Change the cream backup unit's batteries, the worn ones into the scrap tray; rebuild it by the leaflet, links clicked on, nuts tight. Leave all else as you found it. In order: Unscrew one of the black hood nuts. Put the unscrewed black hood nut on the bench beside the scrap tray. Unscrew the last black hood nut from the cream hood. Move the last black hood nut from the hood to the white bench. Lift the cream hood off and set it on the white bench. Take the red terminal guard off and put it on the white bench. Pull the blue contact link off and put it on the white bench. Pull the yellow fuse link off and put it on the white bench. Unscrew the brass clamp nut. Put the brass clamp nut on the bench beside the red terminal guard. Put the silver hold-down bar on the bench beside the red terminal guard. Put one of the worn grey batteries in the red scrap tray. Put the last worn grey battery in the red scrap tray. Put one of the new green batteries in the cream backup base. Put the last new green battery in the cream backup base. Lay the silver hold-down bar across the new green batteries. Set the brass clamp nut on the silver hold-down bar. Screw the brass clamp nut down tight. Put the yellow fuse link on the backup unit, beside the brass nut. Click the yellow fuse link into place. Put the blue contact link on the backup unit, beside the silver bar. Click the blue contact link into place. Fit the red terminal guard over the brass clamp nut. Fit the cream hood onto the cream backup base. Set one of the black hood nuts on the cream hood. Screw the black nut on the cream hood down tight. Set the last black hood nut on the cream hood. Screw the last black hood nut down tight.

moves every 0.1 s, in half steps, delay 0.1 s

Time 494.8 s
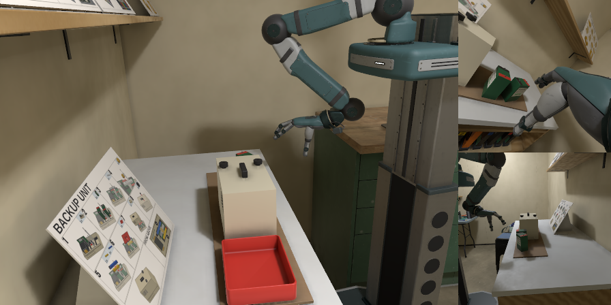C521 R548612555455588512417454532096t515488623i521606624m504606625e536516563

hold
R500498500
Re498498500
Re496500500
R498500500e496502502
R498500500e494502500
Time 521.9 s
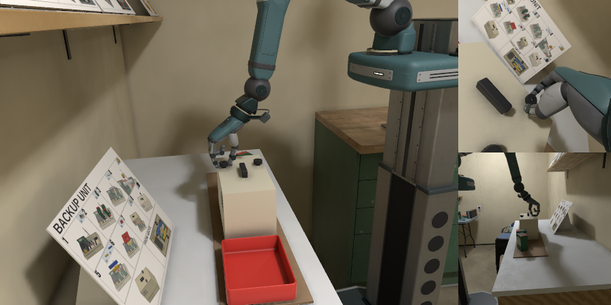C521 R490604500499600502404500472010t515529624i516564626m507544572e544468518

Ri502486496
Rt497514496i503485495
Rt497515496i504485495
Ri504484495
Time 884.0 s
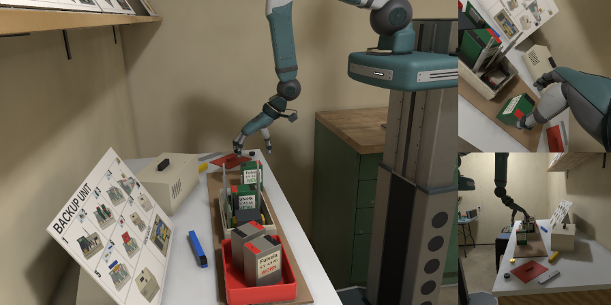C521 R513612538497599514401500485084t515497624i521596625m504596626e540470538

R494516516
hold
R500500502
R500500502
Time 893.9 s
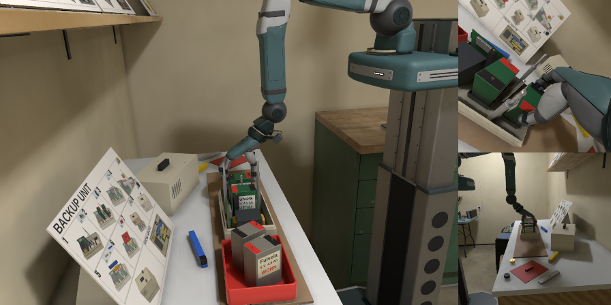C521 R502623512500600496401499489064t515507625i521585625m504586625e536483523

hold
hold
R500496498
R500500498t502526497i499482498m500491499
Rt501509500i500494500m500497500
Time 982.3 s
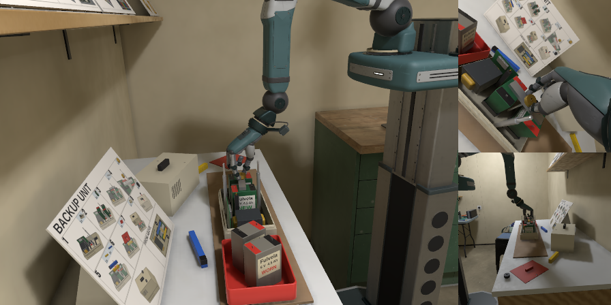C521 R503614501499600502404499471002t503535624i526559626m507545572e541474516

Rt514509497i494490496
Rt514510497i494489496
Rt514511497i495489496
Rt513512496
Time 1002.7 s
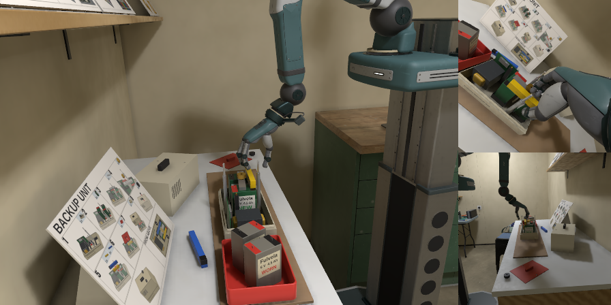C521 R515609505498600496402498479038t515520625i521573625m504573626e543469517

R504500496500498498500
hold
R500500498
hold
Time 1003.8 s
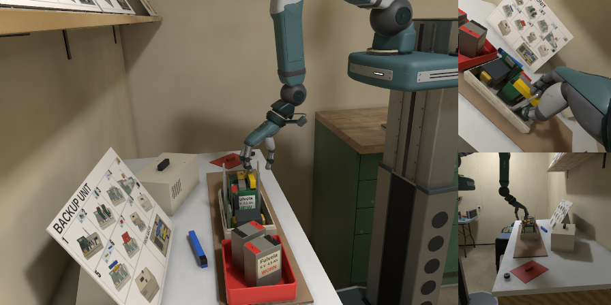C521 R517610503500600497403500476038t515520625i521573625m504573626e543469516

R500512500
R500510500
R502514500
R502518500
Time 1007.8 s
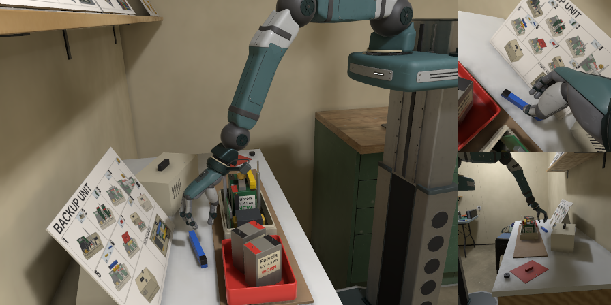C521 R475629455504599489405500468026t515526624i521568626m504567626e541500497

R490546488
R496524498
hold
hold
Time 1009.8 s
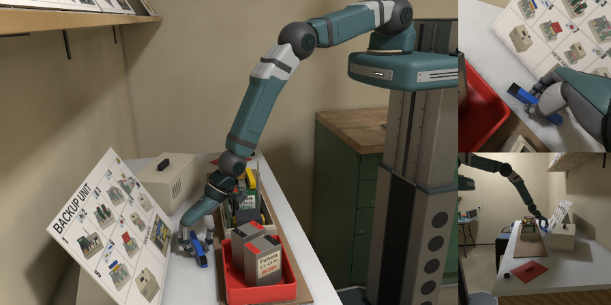C521 R473645453504599488405500468019t515530624i521563626m504563626e542521496

Rt500504500i500493500m500494500
Rt500501499i500497499m500499499
Rt501510497i500494497m500498498
Rt502520493i499489495m500495497
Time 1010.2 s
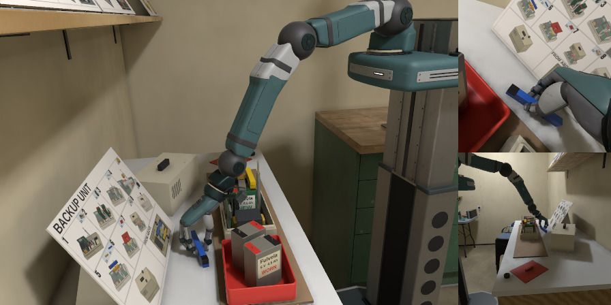C521 R473645453504599488405500468013t515530625i521558626m504559626e542521496

Rt503525491i499485494m500493497
Rt502523491
Rm500492497
Ri499484494
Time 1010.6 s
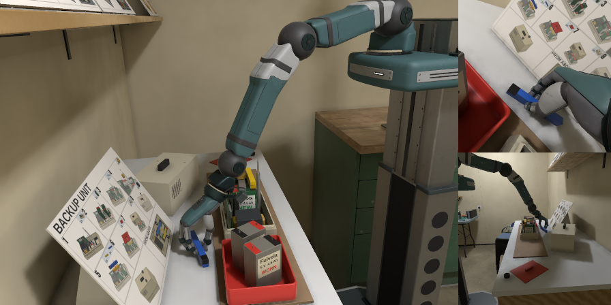C521 R473645453504599488405500468010t515533624i521558626m504559625e542521496

hold
R500496500
R500482500
R500462502
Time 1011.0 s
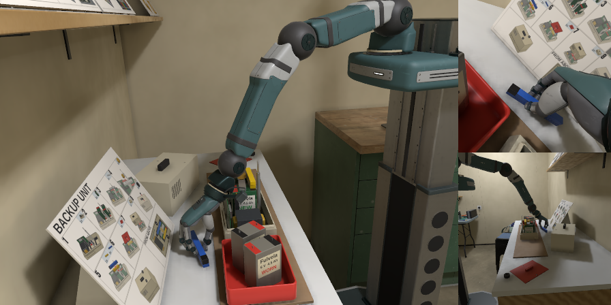C521 R473645453504599488405500468010t515533624i521558626m504559626e542521496

R502434506
R506412510
R512400522500502498500
R521398534500504496500
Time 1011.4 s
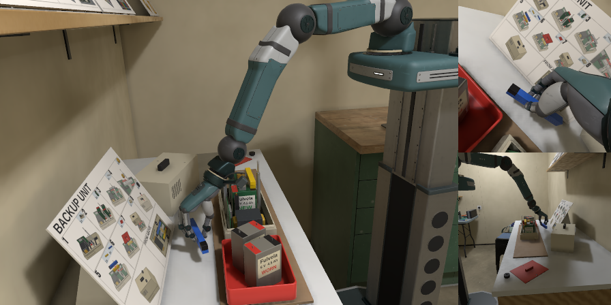C521 R474633454503599488405499468010t515533624i521558626m504559626e541507496

R529402547500506496500
R535408555500508496500
R539414563502508496500
R541418567502508496500
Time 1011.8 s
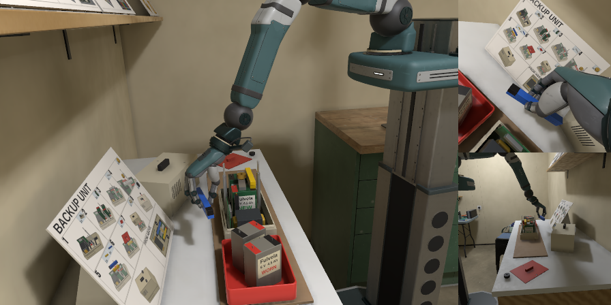C521 R479613462504599487404500472010t515533624i521558626m504559626e543484500

R542422571502510496500
R544426573500512494500
R546434577500512494500
R546454577502512494500
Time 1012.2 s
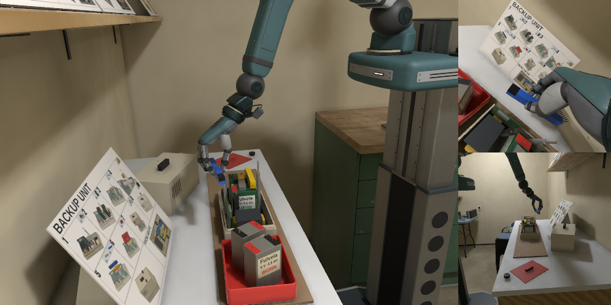C521 R488596476505599487402502479010t515533624i521558626m504559626e549465508

R539500567502512496500
R529546553500510496500
R517580534
R506590516502502498500
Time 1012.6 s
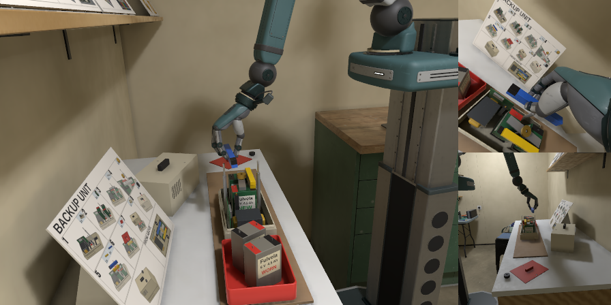C521 R496595489507599486401505487010t515533624i521558626m504559626e550460514

R502574506t503522492m501491496
R502550504
R500524502
R500508502
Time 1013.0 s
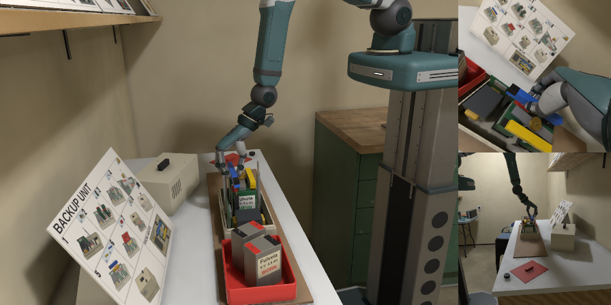C521 R497610491508599487401506488010t515533624i521558626m504559626e543471512

hold
hold
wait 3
R500502502498502502500
R500506502496504502500
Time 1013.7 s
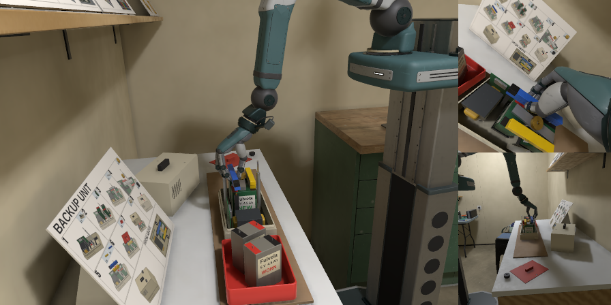C521 R497611491507599487401506488010t515533624i521558626m504559626e543472512

R498508502
R498508502498502500500
R500508500
R500510500
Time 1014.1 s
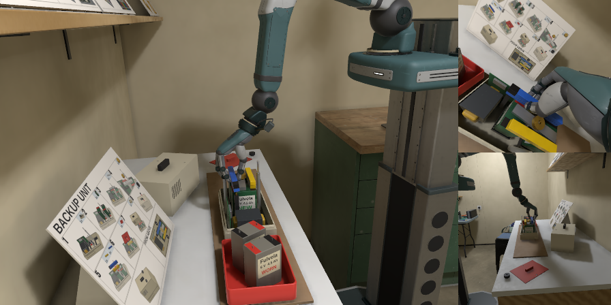C521 R497613492506599485401505490010t515533624i521558626m504559626e542474512

R500510500
R500510502
R500508500
R500508500
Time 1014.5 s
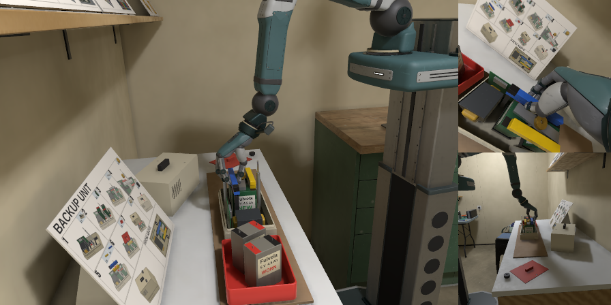C521 R497615492506599485401505490010t515533624i521558626m504559625e541476512

R500506500
hold
R500500500
hold
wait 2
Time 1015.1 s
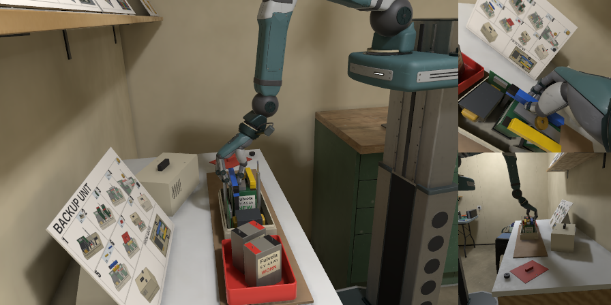C521 R497615491506599485401505490010t516533624i521558626m504558625e541477512

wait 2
Rt501516495i499489496m500495498
Rt500505499i500497499m500498500
Rt500499500i500501500m500501500
Rt500497500i500504500m500504500
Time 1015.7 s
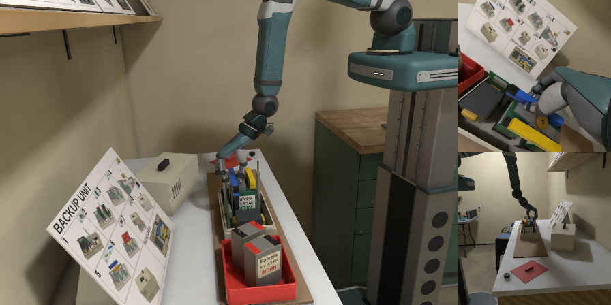C521 R497615491506599485401504490012t515531625i522558626m504559626e541477512

Rt500495500i500507500m500506500
Rt500493500i500510500m500508500
Rt500493500i500506500
Rm500503500
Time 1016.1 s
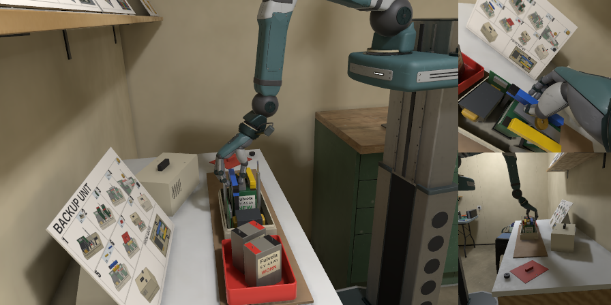C521 R497615491506599485401505490026t515526624i522567626m504566625e541477512

hold
Rt499500500
Rt500502500
hold
Rt500502500
R500498502t500502500
R500486502
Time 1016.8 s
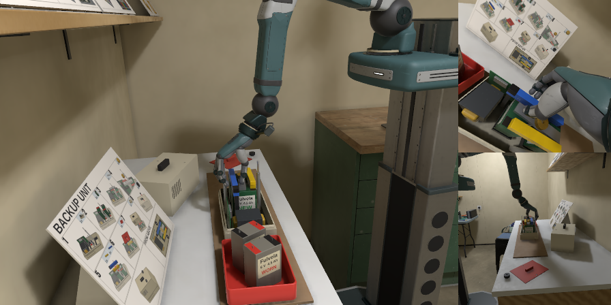C521 R497615491506599485401505490028t515525624i522568626m504568625e541477512

R500470500t500505500i500494500m500495500
R502456500500498500500t500505500
R506454502502496502500t500505500m500495500
R510472506506490504500t500503499i499497499m500499499
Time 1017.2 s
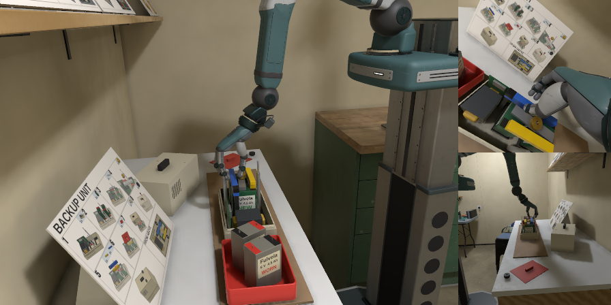C521 R497609492506599485401504490019t515529624i522563626m504563625e543472513

R512496508510486506500t501510497i499493497m500497498
R516512510512482506500t500501500i499500500m500499500
R516518510512482506500i500502501m500500501
R514514510510486506500
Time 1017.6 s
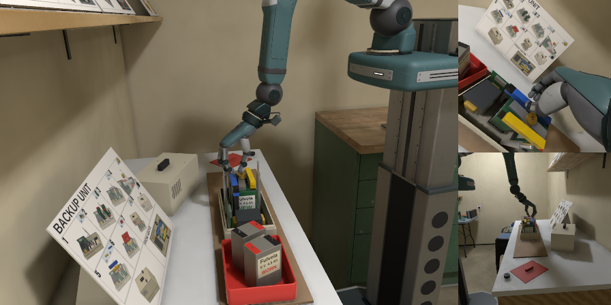C521 R500608494503600493402501480011t516535623i521559625m504561625e544469513

R510510506506490504500
R506504504
hold
R500500500
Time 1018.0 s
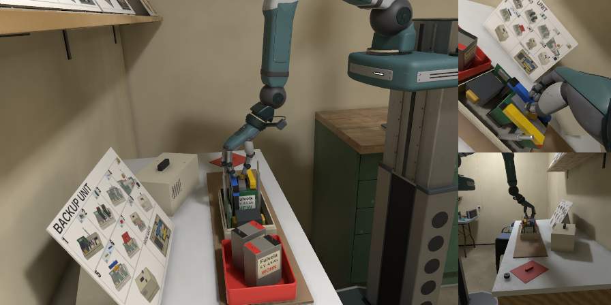C521 R502610495501600497404500474014t515532624i521561625m504562625e544470513

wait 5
R500504500
R500508498
R500510498
R500510500
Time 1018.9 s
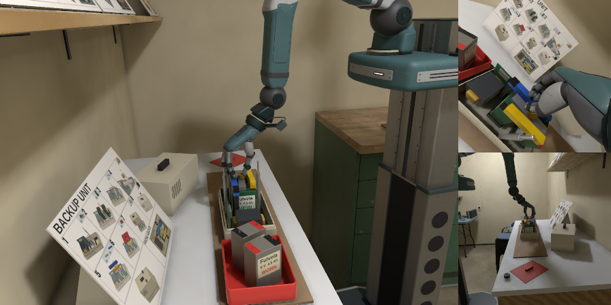C521 R502610495501600497403500474014t515532624i521561625m504562625e543471513

R502510502
R502512502
R502516502500500500500
R502518502i500501500
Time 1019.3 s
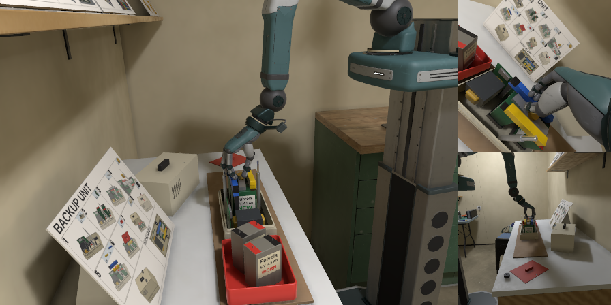C521 R501612494500600496404499474014t515532624i521561625m504561625e543473512

R504522502m500502501
R504526502i501503501m500503502
R504528502
R498502500500500500500i501505502m500505503
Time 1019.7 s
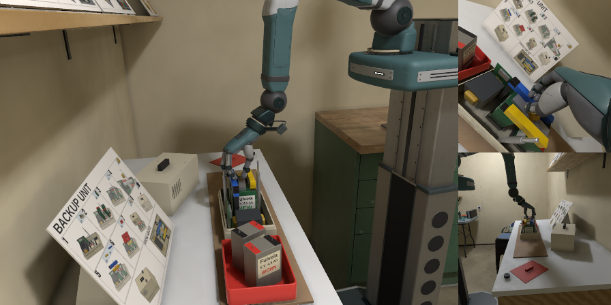C521 R501612494499600496404498474012t515532624i521559624m504559624e542474512

hold
Ri500505501m499505502
Ri499501500
Ri499500500
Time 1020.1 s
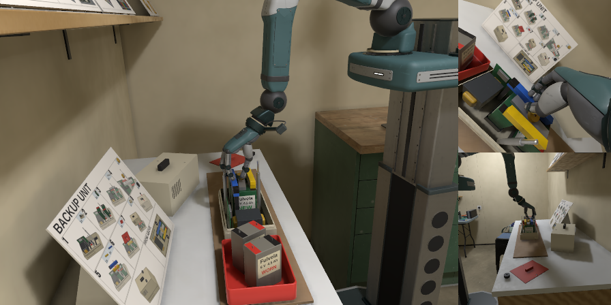C521 R500612494498600496404497474015t515532624i522563626m504561625e542473512

hold
Ri500499500m500503502
R500498500i500499500
R500490500m500504502
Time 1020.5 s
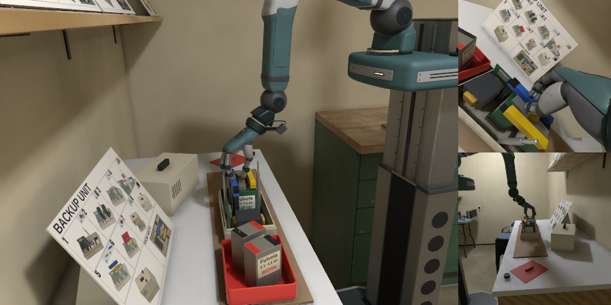C521 R500612494498600496404497474015t515532624i521563626m504562625e542473512

R500482500i500499500
R500478500m500499499
R500482500m500497499
hold
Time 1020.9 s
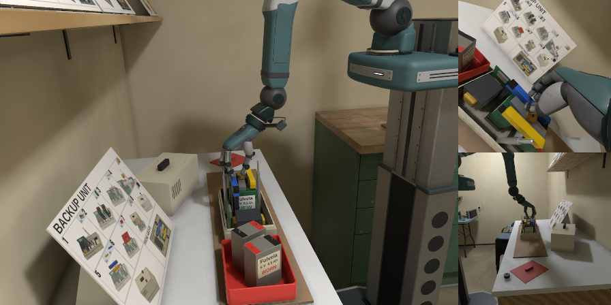C521 R500609494499600496404498474016t515532624i521562626m504565627e544470513

Rm500498499
hold
hold
R500488502
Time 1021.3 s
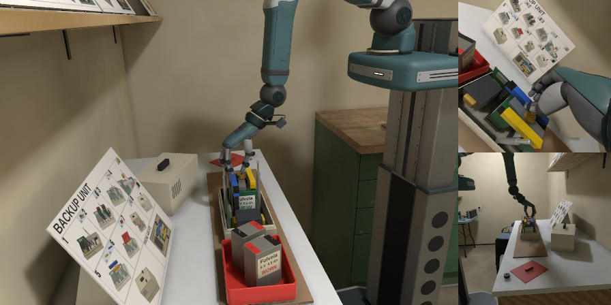C521 R500608494499600496404498474015t515532624i521562626m504562625e544470513

R500470506t500497500i500503500m500503500
R503460530500508500500t500494500i500506500m500506500
R507462562498516498500i500505500
R508482590498522498500
